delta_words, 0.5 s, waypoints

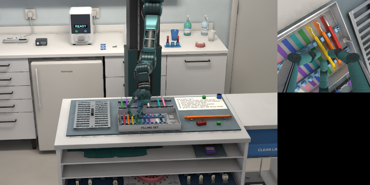R -17 1083 2119, -34 94 -3, -54 -16 83, 21, tips 0 -18 152, 17 10 153, -16 9 152. Base. Camera 1139, 0 41 91, 100 0 0

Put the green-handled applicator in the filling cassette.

R left 21 up 28 away 58 tipright 3 open 1t500500500i500500500m500500500 B500500500
